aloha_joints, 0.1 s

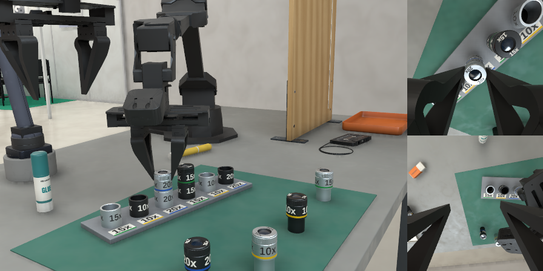R joints 52 19 67 0 95 53, 336 -113 207, -1 -1 -100, 1 100 -1, 66. L joints 56 42 57 0 83 1, 363 27 62, -1 2 -100, 82 57 0, 27. Camera 808 -397 258, -63 74 -22, 77 64 -3
[0.970, 0.732, 0.987, 0.001, 1.448, 0.010, 0.41, 0.911, 0.337, 1.164, 0.001, 1.658, 0.917, 1.00]

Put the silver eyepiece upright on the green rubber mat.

[0.970, 0.732, 0.987, 0.001, 1.448, 0.010, 0.34, 0.911, 0.337, 1.164, 0.001, 1.658, 0.917, 1.00]
